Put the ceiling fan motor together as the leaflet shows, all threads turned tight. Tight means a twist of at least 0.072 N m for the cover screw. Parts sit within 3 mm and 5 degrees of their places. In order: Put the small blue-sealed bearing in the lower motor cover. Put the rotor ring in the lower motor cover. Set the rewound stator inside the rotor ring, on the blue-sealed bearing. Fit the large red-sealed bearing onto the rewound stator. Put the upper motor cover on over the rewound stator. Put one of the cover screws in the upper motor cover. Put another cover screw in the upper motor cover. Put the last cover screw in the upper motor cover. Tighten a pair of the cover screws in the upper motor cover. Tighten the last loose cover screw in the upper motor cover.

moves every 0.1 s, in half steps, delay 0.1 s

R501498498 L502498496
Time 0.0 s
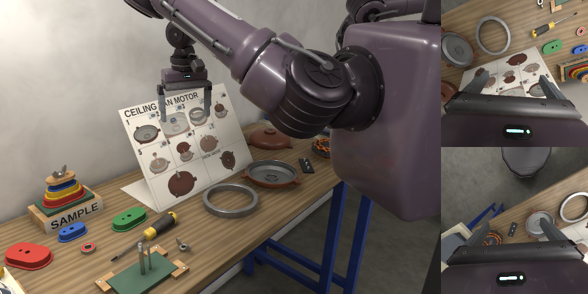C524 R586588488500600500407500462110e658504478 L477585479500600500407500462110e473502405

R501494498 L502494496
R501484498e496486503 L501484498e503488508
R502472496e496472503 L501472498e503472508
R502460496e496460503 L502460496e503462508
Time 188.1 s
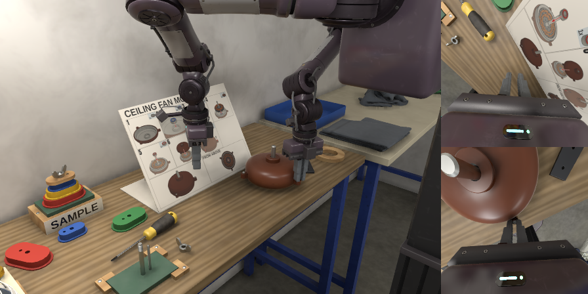C524 R561638489500600500593500536015e600534543 L484618471500600500485500599013e474506411

R503500500500490500500
R504500502500450500500
R504498502500408500500
R505498503500388500500e472462501
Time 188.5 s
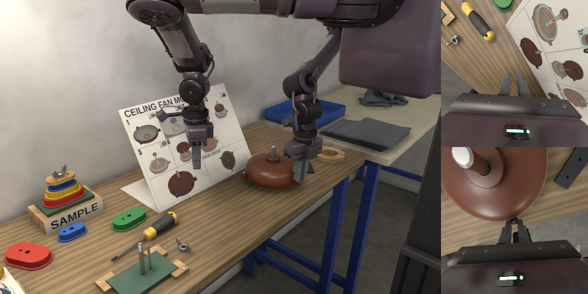C524 R561638489500600500581500558013e599533543 L485618471500600500485500599013e474506411

R505498503500392500487
R504498502499434501500
R503500500499486501500
R502500496500546500500
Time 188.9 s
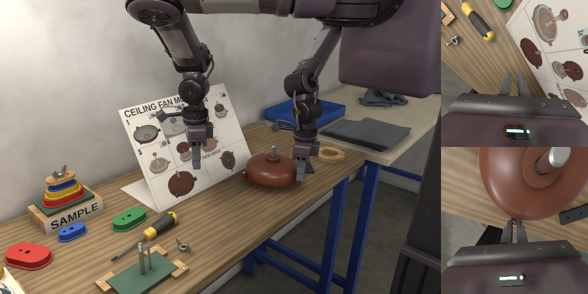C524 R562638490500600499534501594008e595526543 L484618471500600500485500599013e474506411

R500500494500592500500e520528501
R499500496500614500500
R499500496500610500510
R500500497500568500505
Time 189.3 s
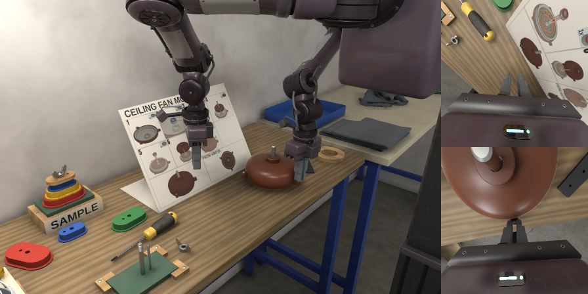C524 R561638489500600500589500545008e600533543 L484618471500600500485500599013e474506410

R501498499500522500500
hold
R501500499500490500500
R504500499500450500500
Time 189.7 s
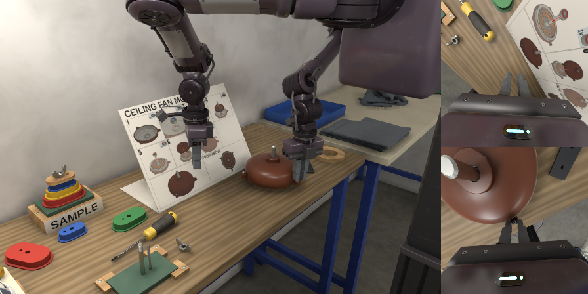C524 R561638489500600500593500537013e600534543 L484618471500600500485500599013e474506410

R507498502500408500500e476468503
R505498503500390500500
R504498504500392500487
R504498502499432501500
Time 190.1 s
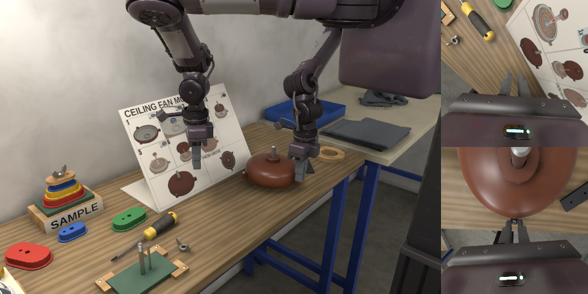C524 R562638490500600500541500591013e595527543 L484618471500600500485500599013e474506411

R503500500499486501500
R503500497500546500500e508510501
R500500494500592500500
R499500496500614500500
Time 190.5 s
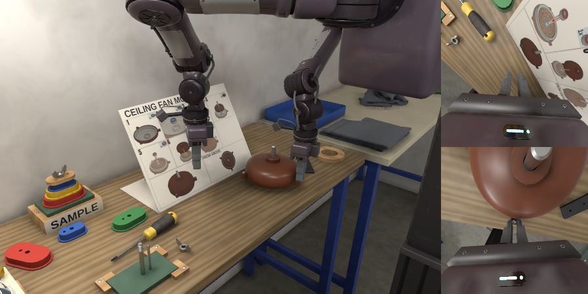C524 R562638489500600500563500577008e597529543 L484618471500600500485500599013e474506411

R499500496500610500505
R500500497500568500500
hold
hold
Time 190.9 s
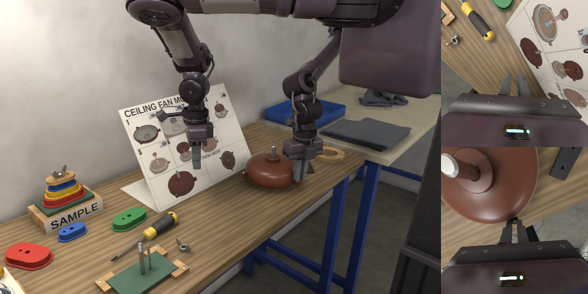C524 R561638489500600500594500535013e601535542 L485618471500600500485500599013e474506411

R500498500500490500500
R503498500500450500500e484480503
R505498503500408500500
R505498503500388500500
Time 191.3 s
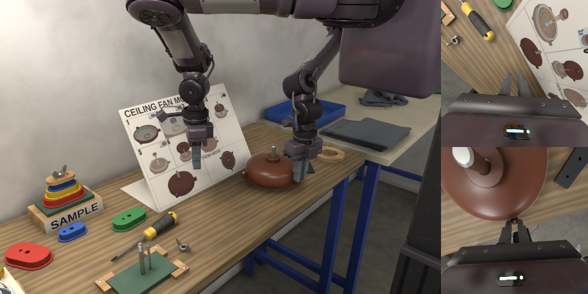C524 R561638489500600500575500566013e598531543 L484618471500600500485500599013e474506411

R505500503500392500487e470462500
R504500502499432501500
R503498500499486501500
R503498497500546500500
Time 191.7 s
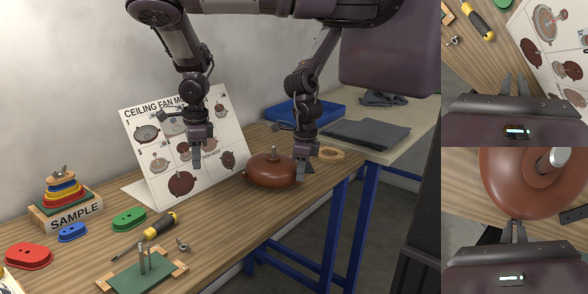C524 R562638490500600499534500594008e594526543 L484618471500600500485500599013e474506411

R500498494500592500500
R500498494500612500500
R499498496500608500510e524532497
R500498497500568500505
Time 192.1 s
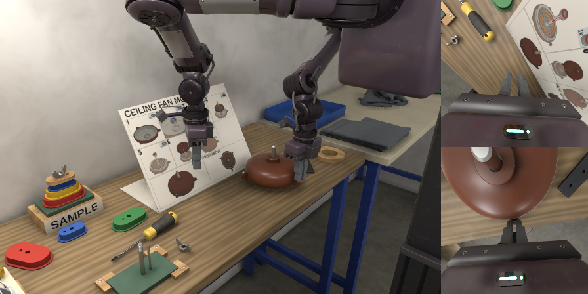C524 R561638489500600500589500545008e600534543 L484618471500600500485500599013e474506410

hold
hold
hold
hold
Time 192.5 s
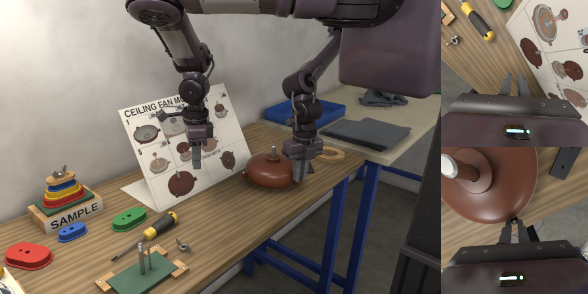C524 R561638489500600500593500536013e600534543 L484618471500600500485500599013e474506411

hold
R504500499500452500500
R506500500500404500500
R505498503500386500500e470460502
R505498503500392500487
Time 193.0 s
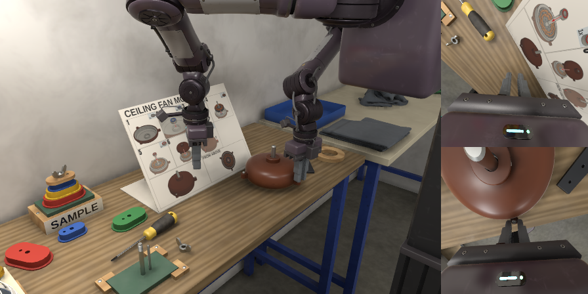C524 R562638489500600500568500574013e596529543 L485618471500600500485500599013e474506411

R504498502499432501500
R503500500499484501500
R502500496500546500500
R500500494500594500500e521530500
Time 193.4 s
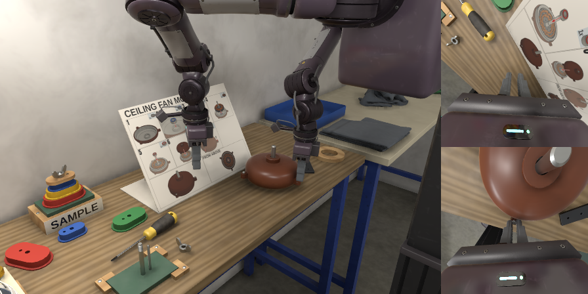C524 R562638490500600500539500592008e596528543 L484618471500600500485500599013e474506411

R499500493500614500500
R499500496500608500510
R500500497499568501505
hold
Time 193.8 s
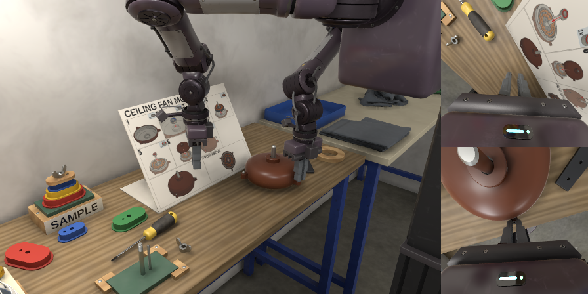C524 R561638489500600500592500539008e601535543 L484618471500600500485500599013e474506411

R503500497500502500500
R501498499500490500500
R504498502500450500500e484478503
R505498503500408500500
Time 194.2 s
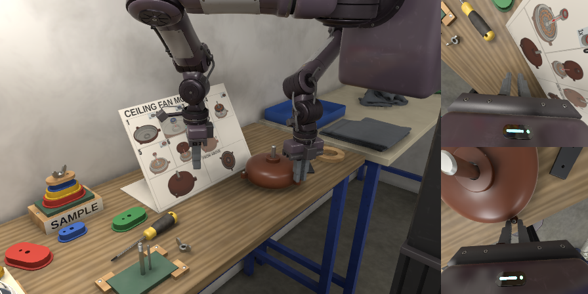C524 R561638489500600500593500538013e601535542 L485618471500600500485500599013e474506411

R505498503500388500500
R505500503500392500487
R504500502500434500500
R503500500500486500500
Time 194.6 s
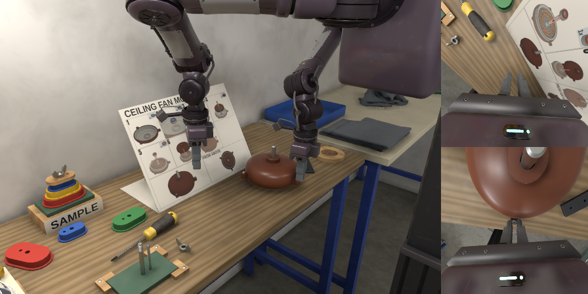C524 R562638490500600500536500593008e595527543 L484618471500600500485500599013e474506411

R502500496500546500500e508512501
R500500494500592500500
R498500494499612501500
R499500496499610501510
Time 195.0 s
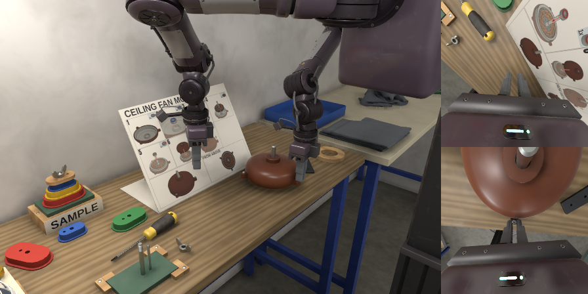C524 R562638489500600500571500570008e599532543 L484618471500600500485500599013e474506411

R500500497500568500505
R501500499500522500500
hold
R503498500500490500500
